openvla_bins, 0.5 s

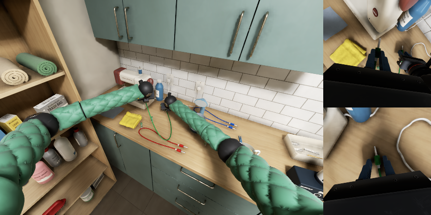R 38 12 1169, -12 26 96, 98 -11 15, 32. L -116 -54 1002, -12 26 96, 98 -12 16, 13. Base. Head 6 38. Camera 753, 0 -79 -62

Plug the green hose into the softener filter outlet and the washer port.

128 130 130 128 128 128 74 128 128 127 128 128 128 0 128 128 128 128 128
